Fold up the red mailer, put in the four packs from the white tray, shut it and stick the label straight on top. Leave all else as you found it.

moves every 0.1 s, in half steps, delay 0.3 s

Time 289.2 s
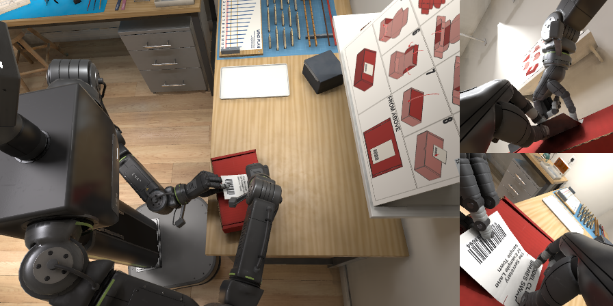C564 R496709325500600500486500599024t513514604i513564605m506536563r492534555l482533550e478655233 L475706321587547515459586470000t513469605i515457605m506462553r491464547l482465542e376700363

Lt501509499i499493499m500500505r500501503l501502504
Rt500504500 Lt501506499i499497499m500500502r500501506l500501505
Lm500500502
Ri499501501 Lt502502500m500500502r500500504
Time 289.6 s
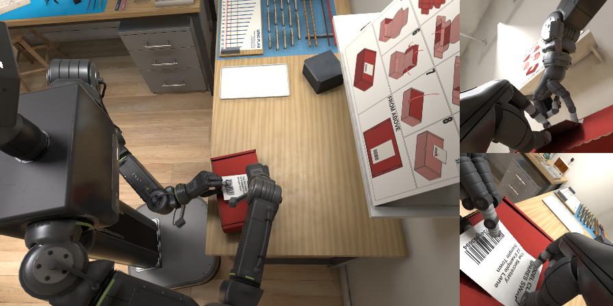C564 R496709325500600500486500599024t513514604i513564605m506536563r492534555l482533550e478655233 L475706321587547515459586470010t512478605i513448606m506463557r491465549l482467544e376700363

Lt502500500
L496500498m500500502r500500501l501500501
L486500496t502498500
Rt500505500i499502500 L476498497t500496501
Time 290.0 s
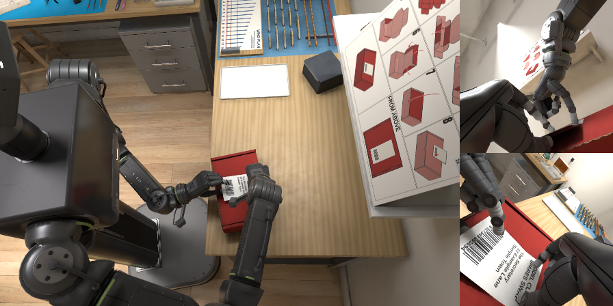C564 R496709325500600500486500599024t513514605i513564605m506536563r492534555l482533550e478655233 L476706321587547515459586470016t512483604i513446605m506463560r491466554l482468549e376700363

L468498497t499494501m500500501
L463498498500502500500
Rt501504499 L454496506510510505500
Ri500501500 L445492514521520508500
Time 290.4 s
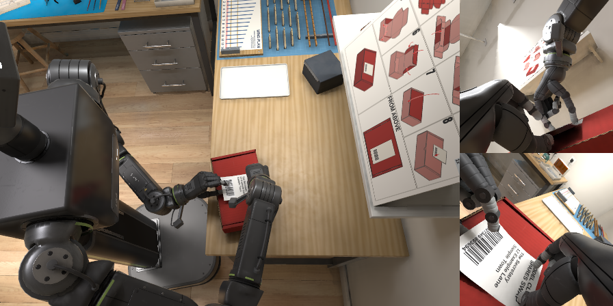C564 R496709325500600501486499599023t512514605i512564606m506536563r492534555l482533550e478655233 L473705320587547514459586470014t513481604i513445605m506463561r491466555l482468550e375700363

L436486522528528513500
R497514500 L434484534526530514500
R485514498 L441482557519528515500
R471514494 L448482580512524516500
